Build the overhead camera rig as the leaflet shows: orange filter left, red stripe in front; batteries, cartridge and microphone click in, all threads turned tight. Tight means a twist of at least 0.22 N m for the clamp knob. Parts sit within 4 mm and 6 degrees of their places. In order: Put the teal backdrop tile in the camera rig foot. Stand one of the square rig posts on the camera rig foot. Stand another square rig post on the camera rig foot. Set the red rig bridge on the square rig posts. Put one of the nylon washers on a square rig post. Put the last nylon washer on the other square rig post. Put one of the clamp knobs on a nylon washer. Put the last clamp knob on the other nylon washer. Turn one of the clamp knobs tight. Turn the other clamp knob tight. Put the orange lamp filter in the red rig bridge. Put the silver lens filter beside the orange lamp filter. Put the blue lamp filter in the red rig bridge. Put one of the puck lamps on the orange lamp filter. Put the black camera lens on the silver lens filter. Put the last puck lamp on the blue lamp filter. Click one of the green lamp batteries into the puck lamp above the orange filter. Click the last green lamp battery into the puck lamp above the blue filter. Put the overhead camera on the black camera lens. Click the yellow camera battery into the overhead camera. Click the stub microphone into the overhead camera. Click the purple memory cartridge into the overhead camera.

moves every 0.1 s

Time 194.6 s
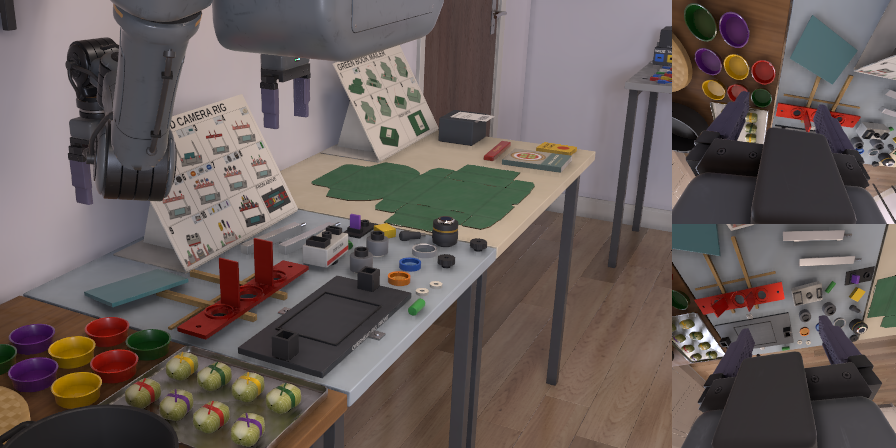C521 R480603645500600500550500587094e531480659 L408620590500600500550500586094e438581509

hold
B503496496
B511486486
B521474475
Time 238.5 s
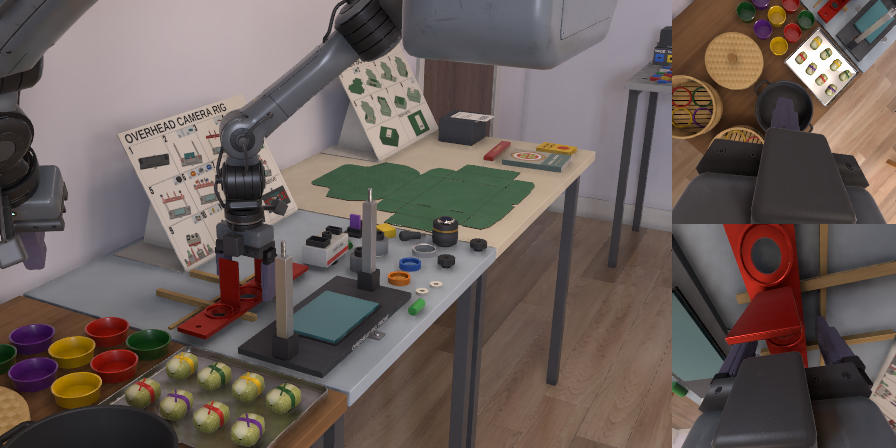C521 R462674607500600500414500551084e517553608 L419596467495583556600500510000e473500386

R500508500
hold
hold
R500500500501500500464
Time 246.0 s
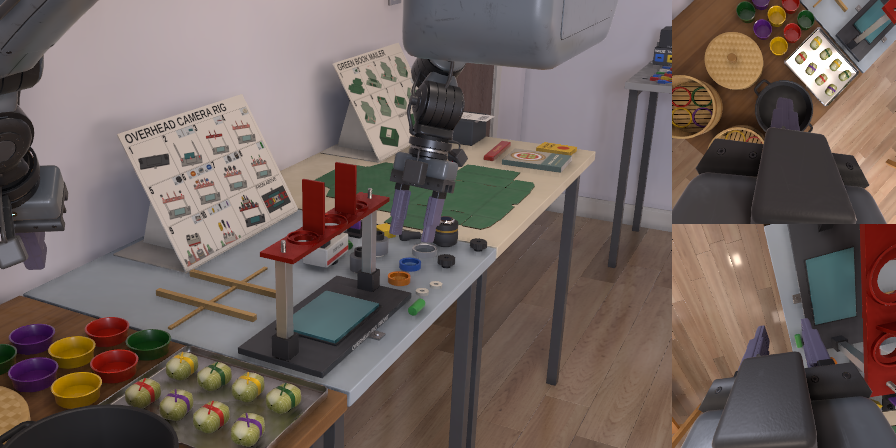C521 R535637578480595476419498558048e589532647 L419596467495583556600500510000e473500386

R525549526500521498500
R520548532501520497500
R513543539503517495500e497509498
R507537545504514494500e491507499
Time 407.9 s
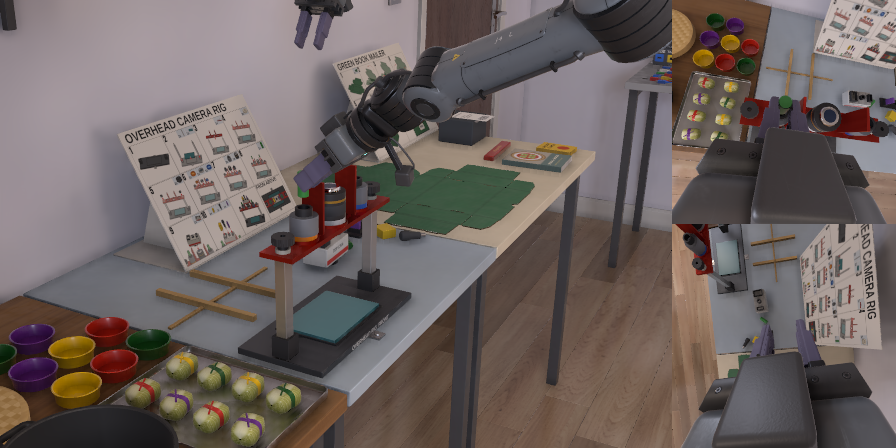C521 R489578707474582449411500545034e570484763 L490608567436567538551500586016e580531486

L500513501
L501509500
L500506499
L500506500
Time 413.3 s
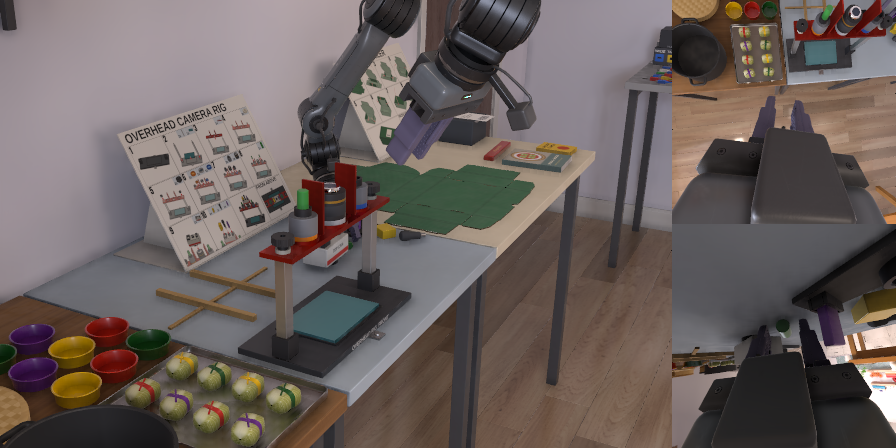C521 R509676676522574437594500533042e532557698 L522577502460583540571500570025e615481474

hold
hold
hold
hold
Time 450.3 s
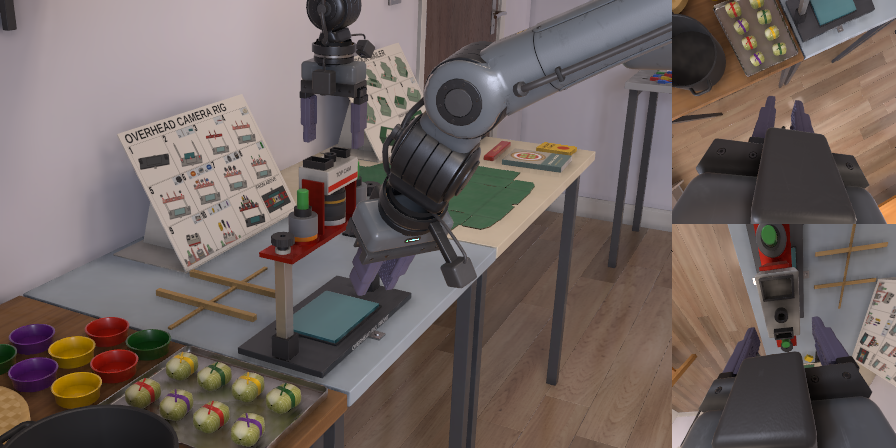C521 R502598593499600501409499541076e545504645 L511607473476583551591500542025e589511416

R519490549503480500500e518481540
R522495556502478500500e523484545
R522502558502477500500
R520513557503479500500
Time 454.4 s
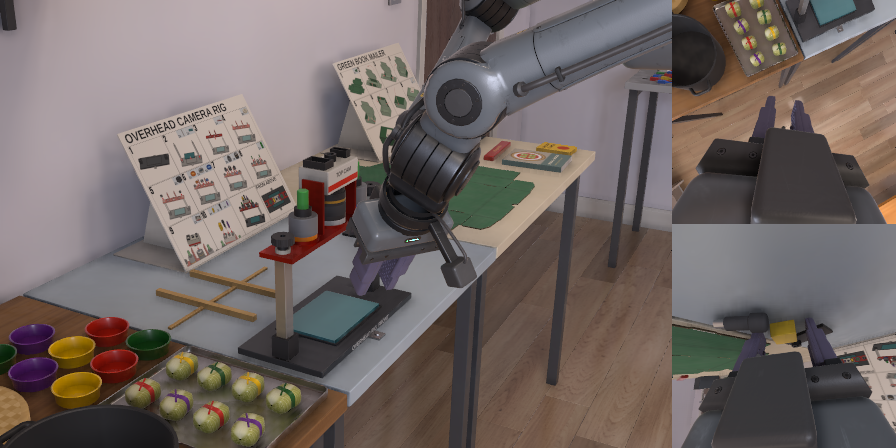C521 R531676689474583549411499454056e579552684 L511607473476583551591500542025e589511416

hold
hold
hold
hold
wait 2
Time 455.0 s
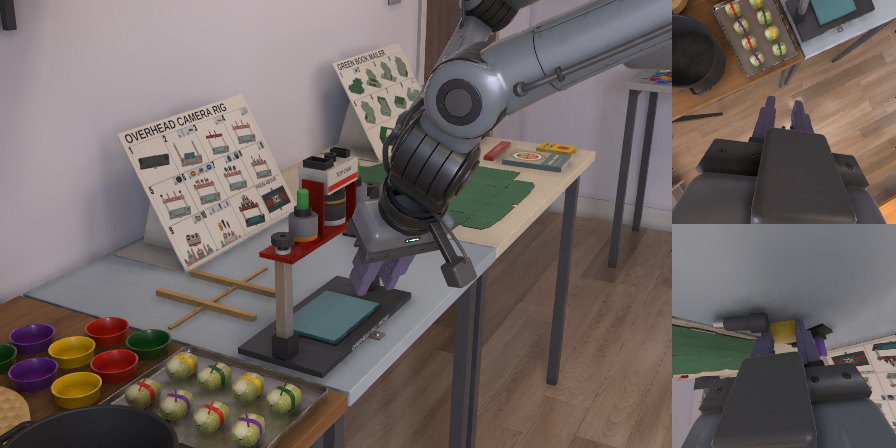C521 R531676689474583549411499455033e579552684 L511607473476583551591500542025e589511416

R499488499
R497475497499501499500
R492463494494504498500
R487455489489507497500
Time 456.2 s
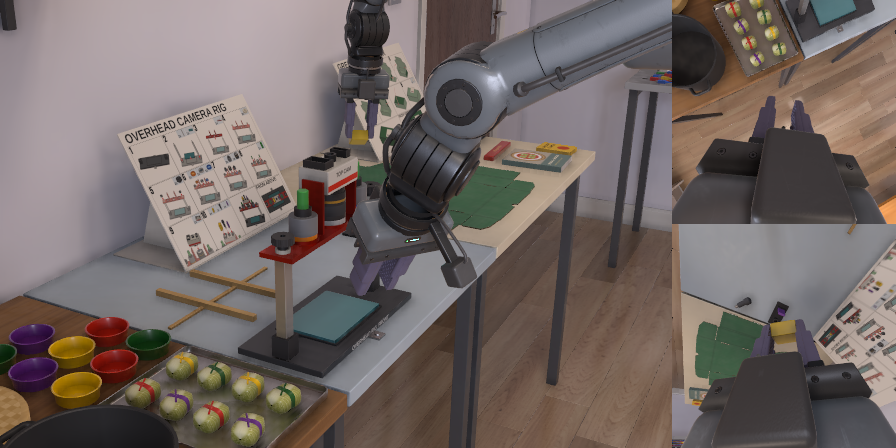C521 R514614672495600502401495489033e584524695 L511607474476583551591500542025e589511416

R481443478483511496500e490467493
R480444474482511497500e490461492
R479451466481511498500e489468490 L500500500
R477459457480512499500e491482492
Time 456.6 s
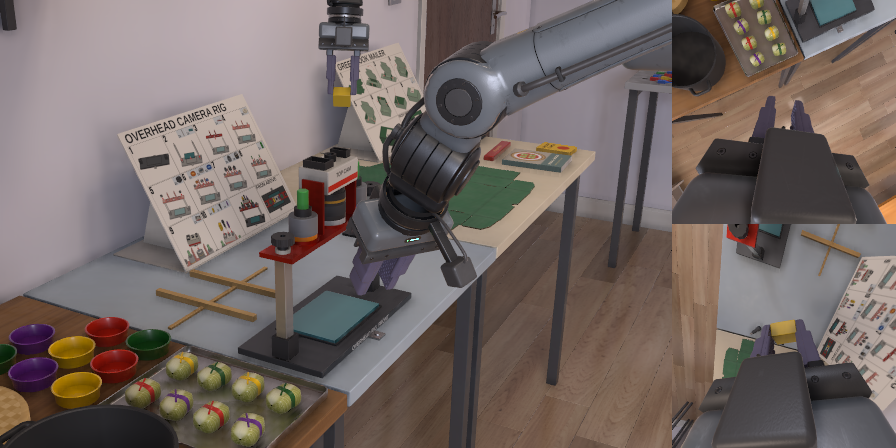C521 R505591659496597475400498507033e579510692 L511607474476583551591500542025e590511416

R477472447480512500500
R477484441481511502500
R480493438482511503500
R483498437483511504500
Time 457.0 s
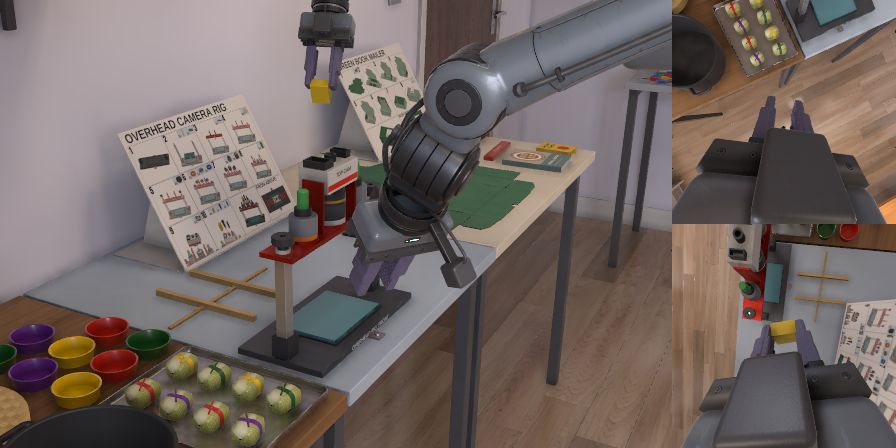C521 R495585633487586451403499525033e575513690 L511607473476583551591500542025e589511416

R488502436484510504500
R493504436484510505500
R498505436485510506500
R503506437486510506500
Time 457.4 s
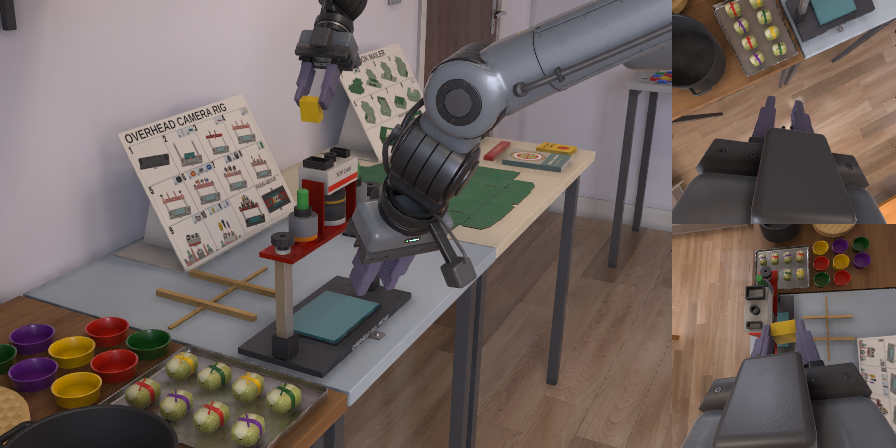C521 R492587605472572436408499539033e575525689 L511607473476583551591500542025e589511416

R506508439486509506500e500528496
R507508443487509506500
R507507454490507505500
R506505466493505503500
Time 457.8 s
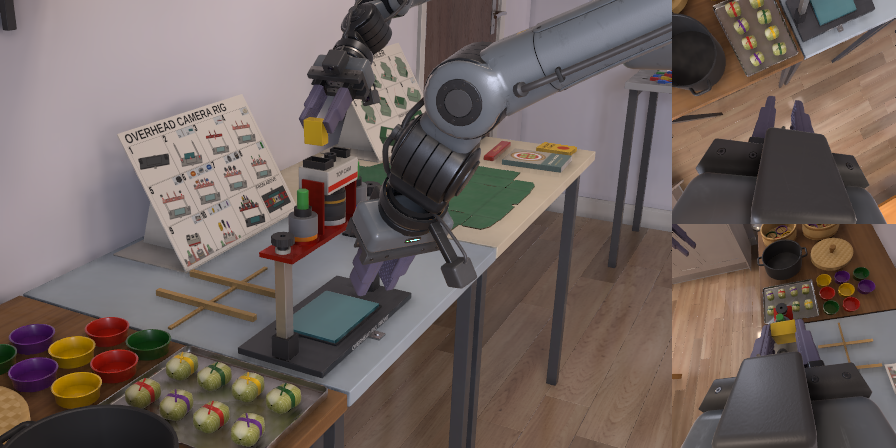C521 R494590582460558429413500549033e574536686 L511607473476583551591500542025e589511416

R503502483496503502500
R500501495
hold
hold
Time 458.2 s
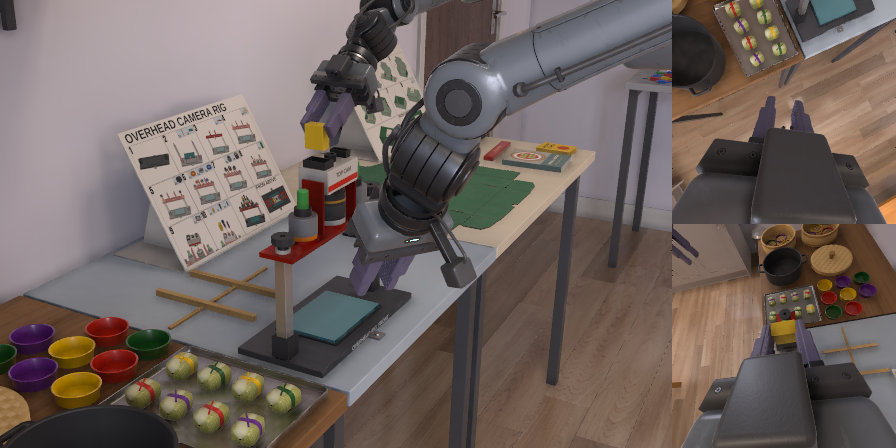C521 R495590579458556428414500551033e573539685 L511607474476583551591500542025e589511416

R501507500501500500500
R501513500501499501500
R501512500
R500509500
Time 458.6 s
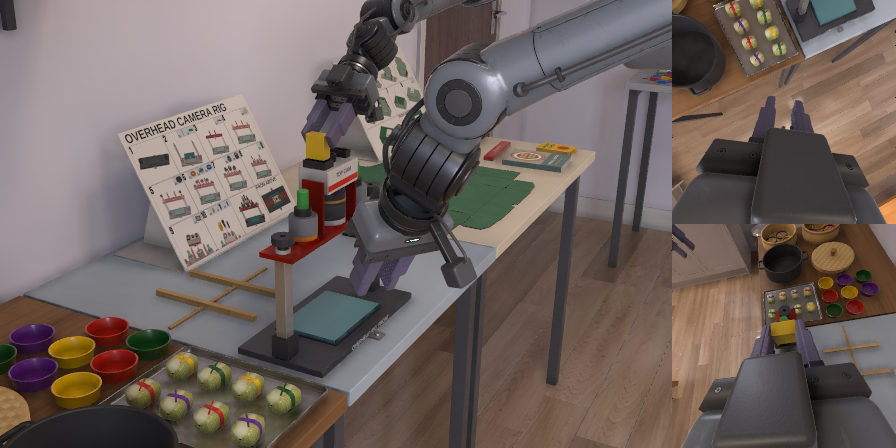C521 R495594579458556428414499550033e573541685 L511607473476583551591500542025e589511416

R500507500
R500506500
hold
hold
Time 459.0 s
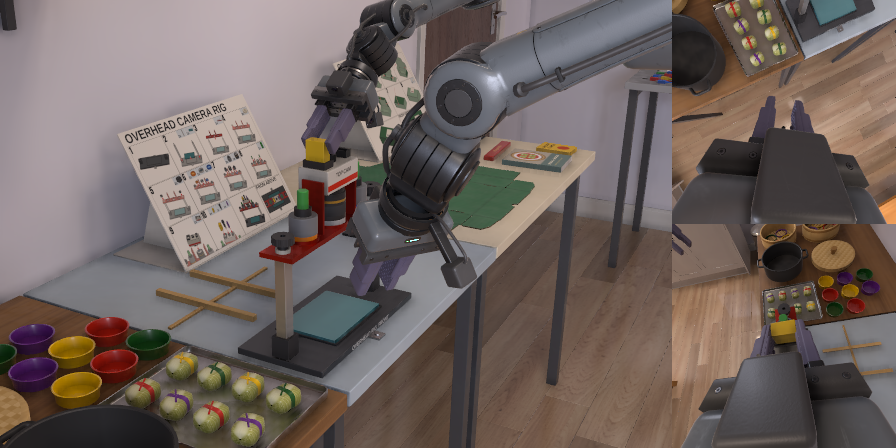C521 R495596579458556428414499550033e574542684 L511607473476583551591500542025e589511416

hold
R501503500
R501506501
R501507501
R501506501
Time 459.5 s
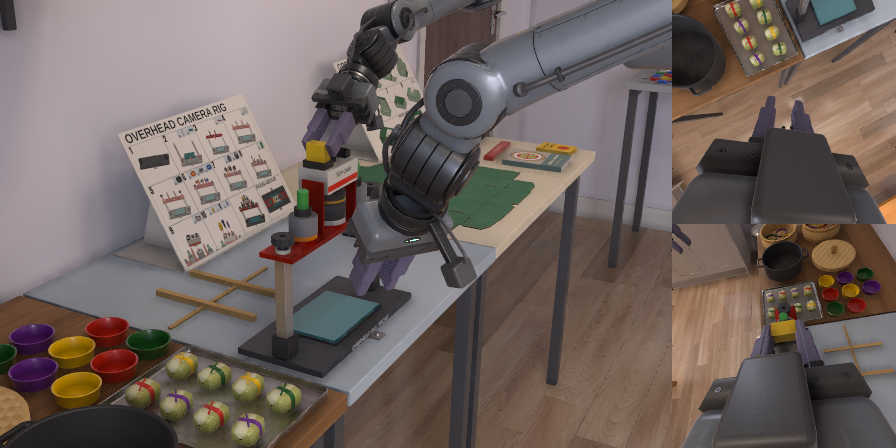C521 R495598579458555428414499550033e574543684 L511607473476583551591500542025e589511416

hold
hold
R500495501e497492501
R500483502502500499500
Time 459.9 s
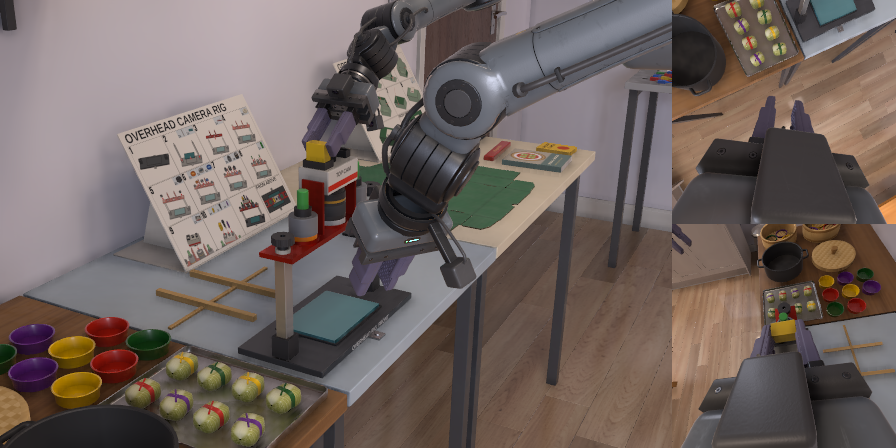C521 R495598579458555428414499550033e574542684 L511607473476583551591500542025e589511416

R503473510504494499500
R509473522507486499500
R516483534511478499500
R522495543514471499500
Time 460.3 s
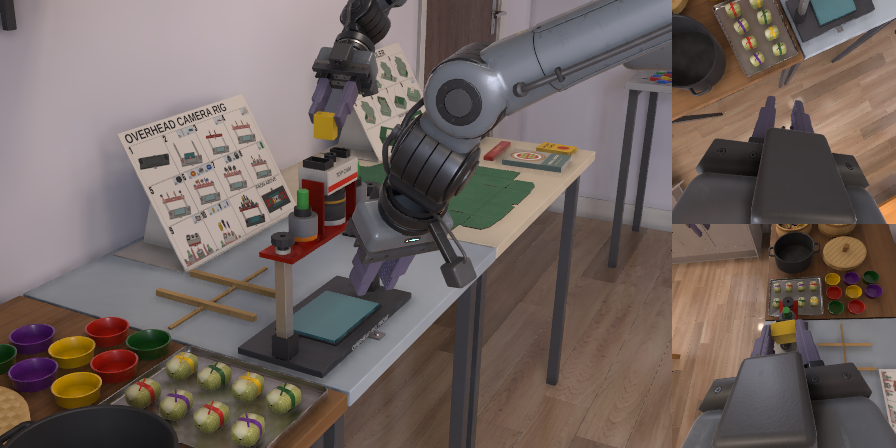C521 R499587588472564428406496533033e574531688 L511607474476583551591500542025e590511416

R523506545515468500500
R520514545515467501500e488471493
R519522544515467503500e485472489
R517526544515467505500
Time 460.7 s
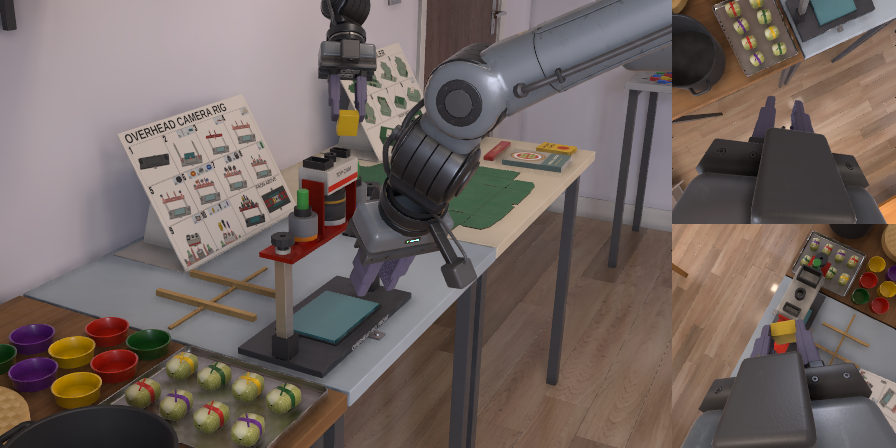C521 R509593608504579439402492483033e571519686 L511607474476583551591500542025e590511416

R516531544515467506500
R515534543515468508500
R513536543514468510500
R511538542512468511500
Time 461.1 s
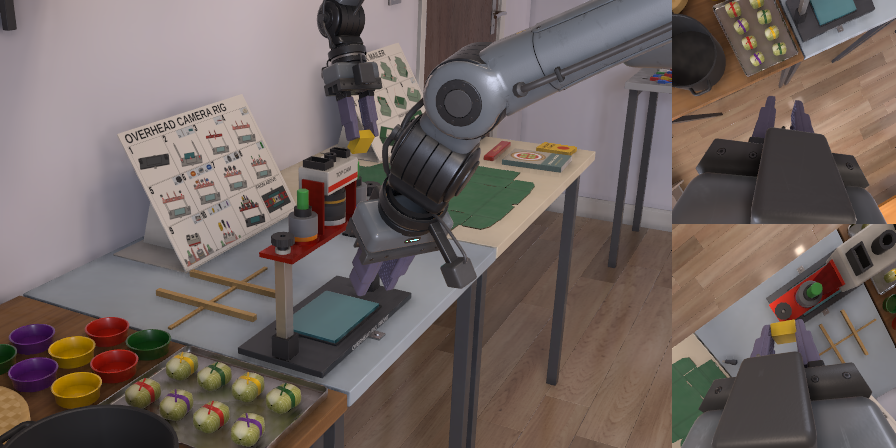C521 R516607627518591464423490437033e565514681 L511607473476583551591500542025e589511416

R510540540511468512500
R509541540510468513500e502500503
R509541538508468514500e509509510
R507541537506469516500e517517517
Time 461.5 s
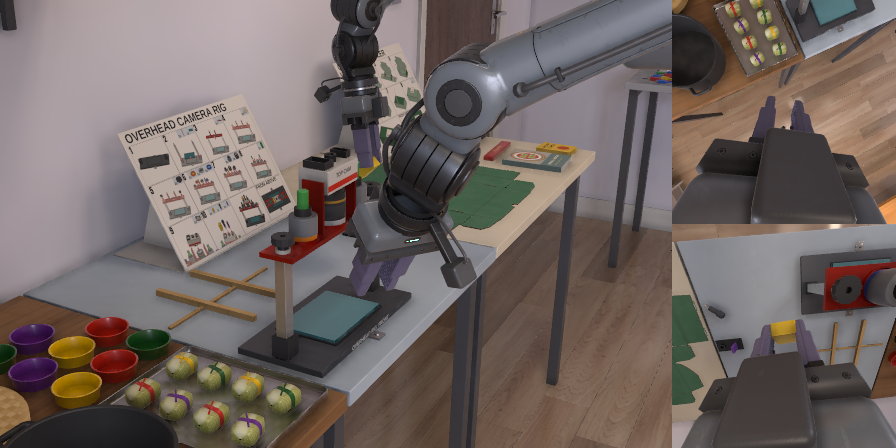C521 R520626644512598486465491407033e567516683 L511607473476583551591500542025e589511416

R507543536505469517500e525525522 Le500499500
R506543535503469518500e533529525
R506543533500469518500e538531525
R505543532498469518500e540527522
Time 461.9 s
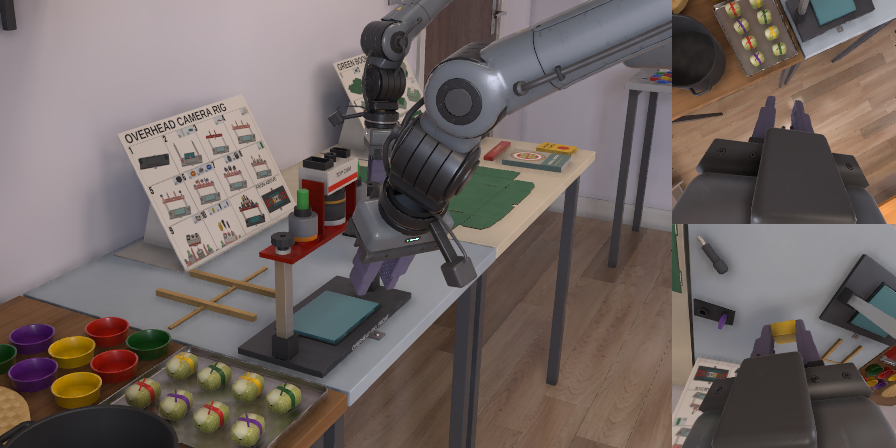C521 R523645659491599492514493401033e580528692 L511607473476583551591500542025e589510416

R505542530496470519500e537527517
R505540529494471519500e533525512
R506538527492472519500
R506534525490473518500
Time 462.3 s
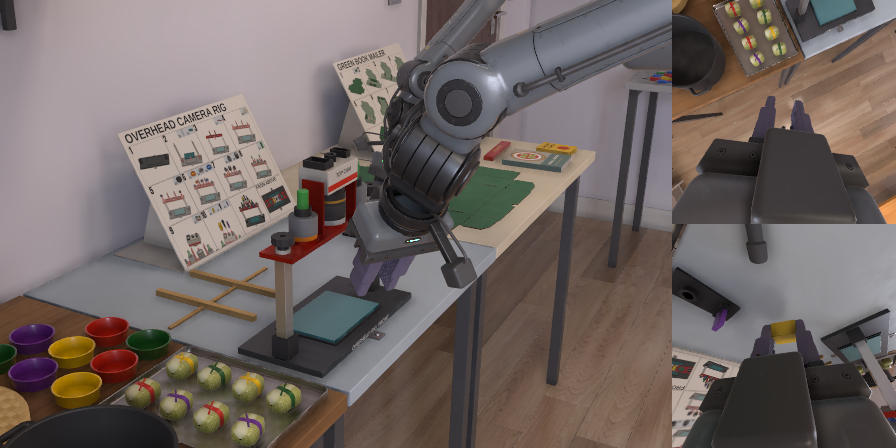C521 R526663672471593476557496418033e593539697 L511607473476583551591500542025e589511416

R506525519491478515500
R504518512492484511500
R502516506495491506500
R501515502498496503500
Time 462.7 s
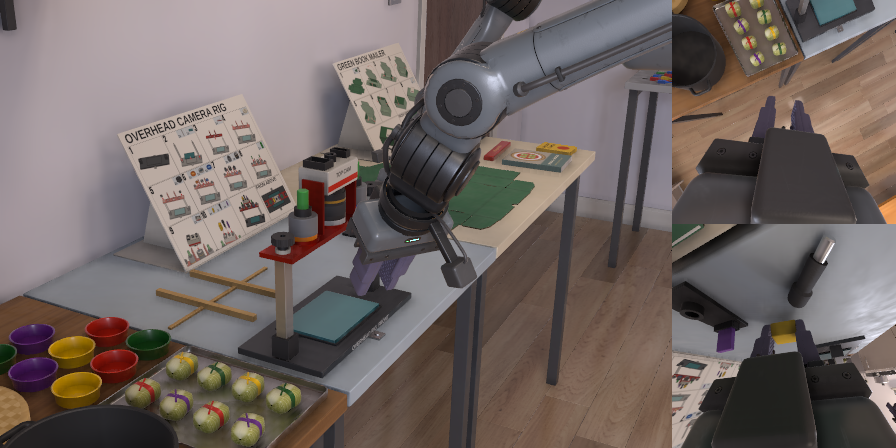C521 R528673678465584458576500435033e593549694 L511607473476583551591500542025e589511416

R500509500
R500503500
hold
hold
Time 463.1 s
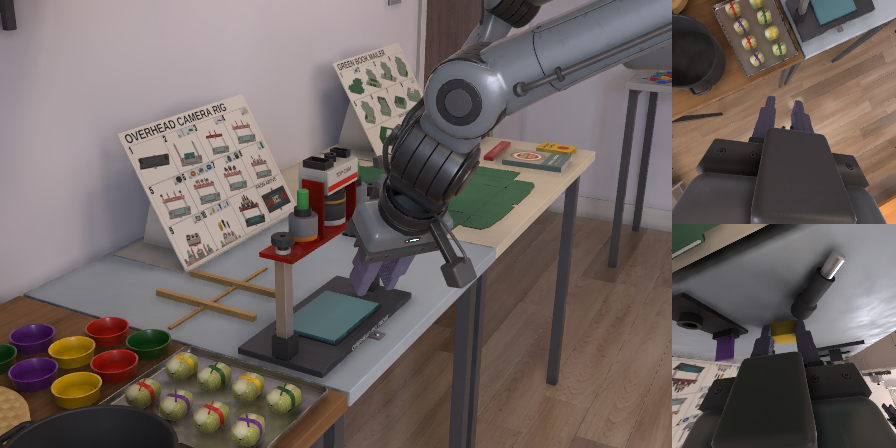C521 R528675678464583457577500436033e593551692 L511607474476583551591500542025e589511416

R500501500
R500502500499500500517
R500502500
hold
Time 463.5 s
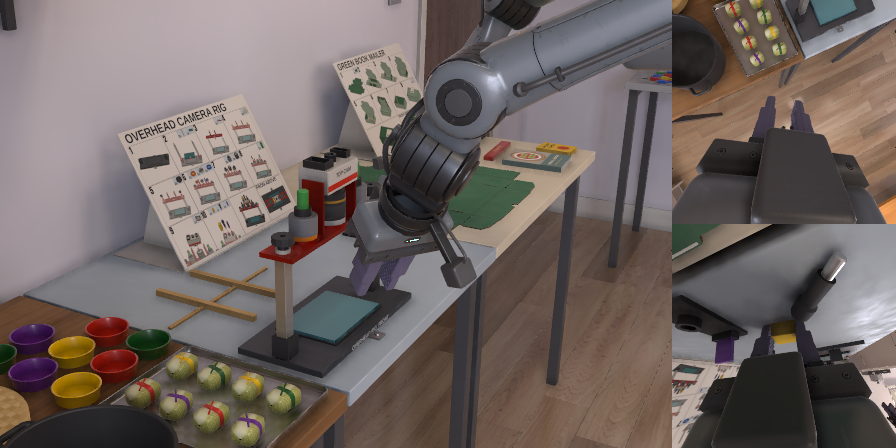C521 R528676678464583456577500436033e593552692 L511607473476583551591500542025e589511416

hold
R500500500
hold
R500499500
R500492500
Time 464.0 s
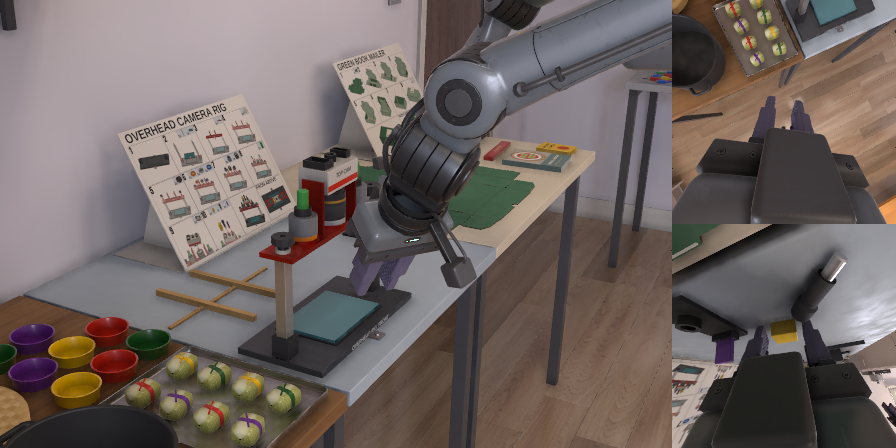C521 R528676678464583456577500436050e593552692 L511607473476583551591500542025e589511416

R500484500
R500481501
R500482501500502500508
R499488500500508500500
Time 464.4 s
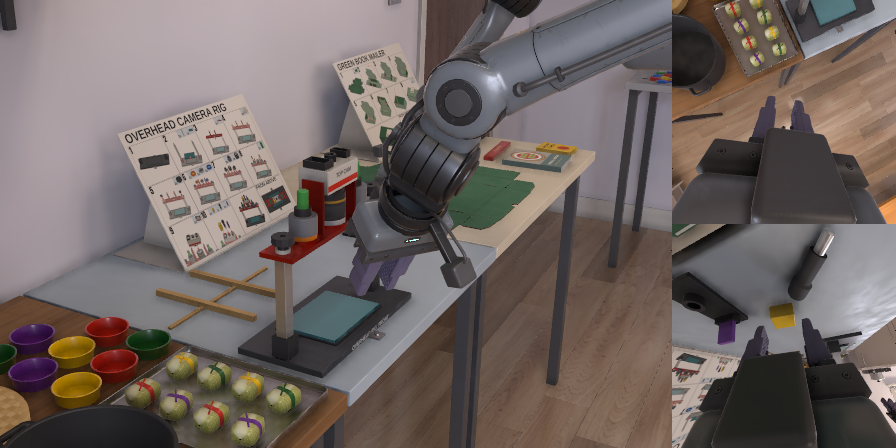C521 R528668678464583457576500435050e595546696 L511607474476583551591500542025e589511416

R498494500499516501500
R499496501498526503500
R498495502498533504500
R498494503498536503500
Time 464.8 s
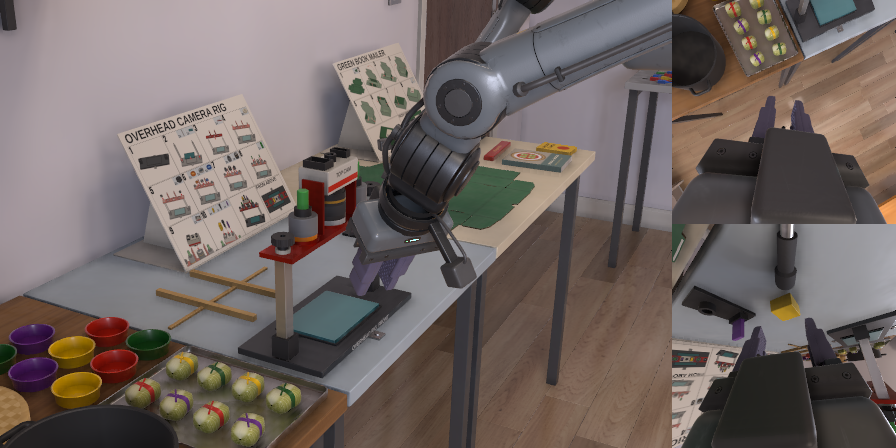C521 R528666679448581472548500412058e605545699 L511607473476583551591500542025e589511416

R497493504498537503500
R498494504499537504500e509502501
R499495504499537503500e501505498
R498495503499537502500
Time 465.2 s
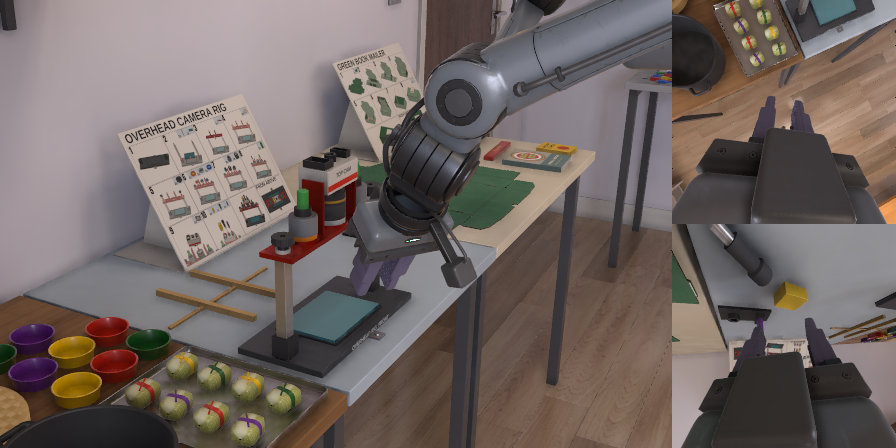C521 R527663681437578504493499400058e609546700 L511607473476583551591500542025e589511416

R498496503500537501500
R498498503500537501500
R498499502500537501500
R498500501500538500500
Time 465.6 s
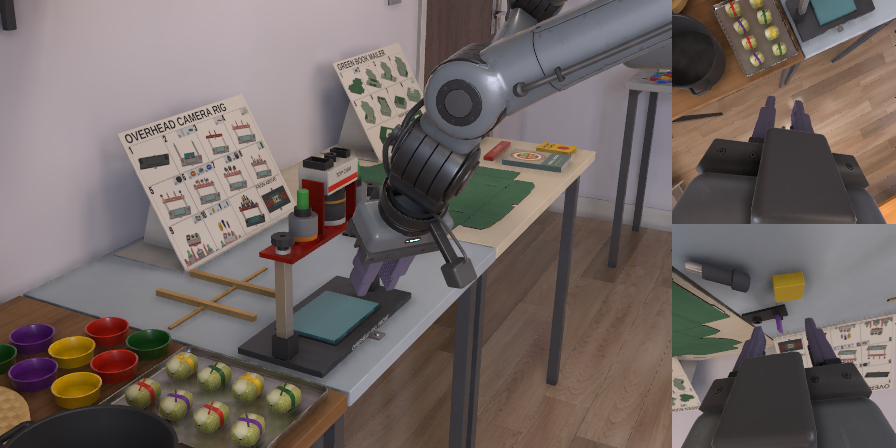C521 R526662682447577537440497420058e605552696 L511607473476583551591500542025e589511416

R498501500501538500500
R498502499501536500500
R500503498500536499500e484542465
R501504498501536499500e480543457
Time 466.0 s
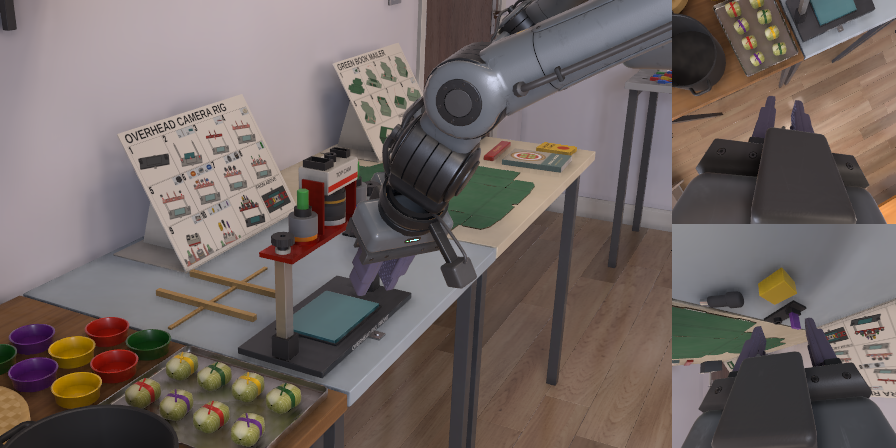C521 R525663681475577559406497465058e598568685 L511607473476583551591500542025e589511416

R499503496501536499500e482544449
R502506495501537498500
R504508494501537498500
R503508492501537498500
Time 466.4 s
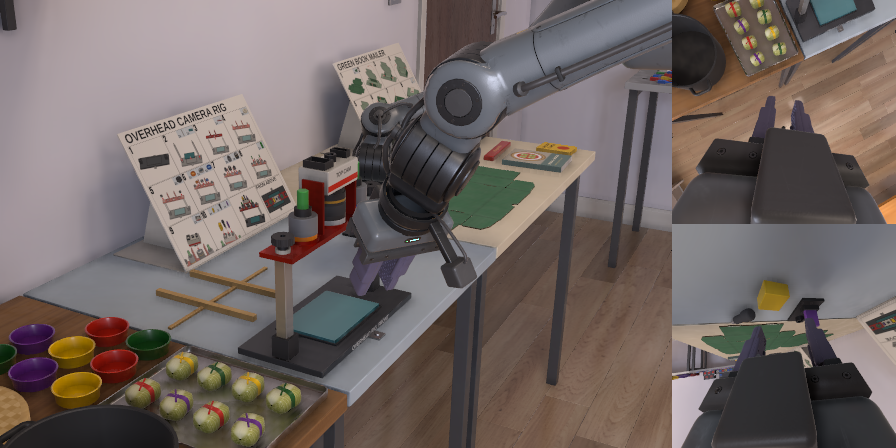C521 R525664680507576565401498513058e589584662 L511607473476583551591500542025e589511416

R502507491501536498500
R502506491500530498500
R502504493500522499500
R501502496501512499500
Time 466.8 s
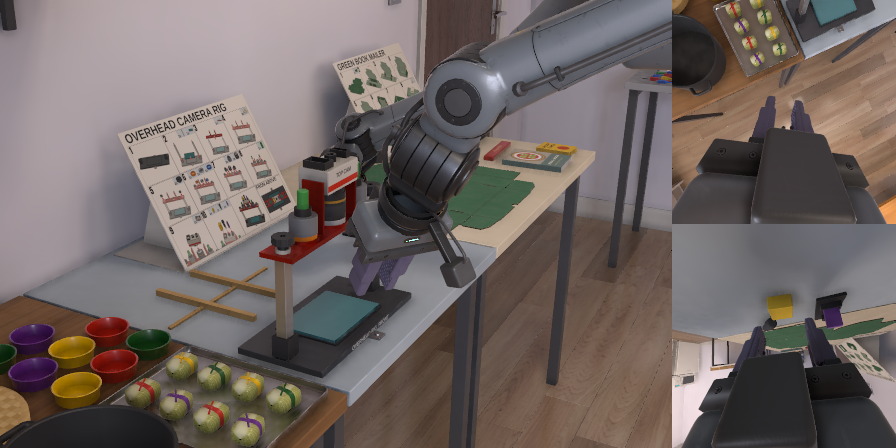C521 R526667676541575552421500561058e577583649 L511607473476583551591500542025e589511416

hold
R499500500500501500500
hold
hold
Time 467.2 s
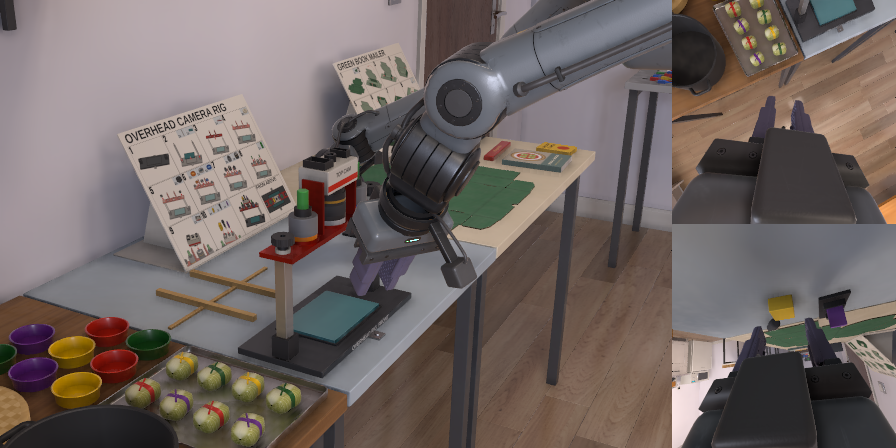C521 R526667675544574551424500565058e575581648 L511607473476583551591500542025e589511416

R499510500
R499519500
R499519500500500501500
R499516501
